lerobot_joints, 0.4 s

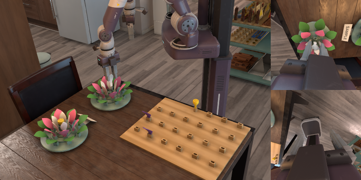R joints -11 3 27 124 0 26 11, 322 -137 212, 0 0 -100, 0 -100 0, 94. L joints 10 22 29 100 -2 29 116, 418 258 158, -1 1 -100, 82 57 0, 30. Torso joints 712. Base. Camera 239 1498 872, 5 -84 -54, -100 -1 -7
{"right_j1.pos": -11.1, "right_j2.pos": 3.0, "right_j3.pos": 27.0, "right_j4.pos": 124.2, "right_j5.pos": -0.1, "right_j6.pos": 25.8, "right_j7.pos": 11.2, "right_grip.pos": 100, "left_j1.pos": 10.4, "left_j2.pos": 22.3, "left_j3.pos": 29.5, "left_j4.pos": 99.8, "left_j5.pos": -1.7, "left_j6.pos": 28.8, "left_j7.pos": 115.7, "left_grip.pos": 32, "t1.pos": 712.2, "forward.pos": 0.0, "left.pos": 0.0, "turn_left.pos": 0.0}

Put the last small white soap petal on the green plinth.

{"right_j1.pos": -11.2, "right_j2.pos": 3.0, "right_j3.pos": 27.0, "right_j4.pos": 124.3, "right_j5.pos": -0.1, "right_j6.pos": 25.8, "right_j7.pos": 11.2, "right_grip.pos": 100, "left_j1.pos": 10.5, "left_j2.pos": 26.9, "left_j3.pos": 32.1, "left_j4.pos": 98.0, "left_j5.pos": -2.0, "left_j6.pos": 23.0, "left_j7.pos": 115.9, "left_grip.pos": 0, "t1.pos": 712.3, "forward.pos": 0.1, "left.pos": 0.0, "turn_left.pos": 0.0}
